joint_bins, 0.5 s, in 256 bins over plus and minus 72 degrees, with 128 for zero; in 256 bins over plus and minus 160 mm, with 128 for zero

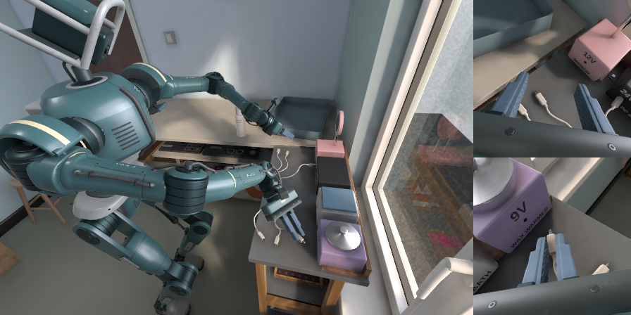R joints 80 2 -117 65 48 -85 -55, 597 -113 40, 52 -55 -65, -73 -68 0, 11. L joints 68 54 -84 104 -154 79 92, 569 336 123, 63 39 -67, 54 -84 1, 60. Torso joints 347. Base. Camera 537 -511 620, -19 78 -59, 98 16 -10

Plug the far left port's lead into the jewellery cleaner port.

133 127 126 149 118 135 122 13 128 128 128 128 128 128 128 140 128 128 128 128
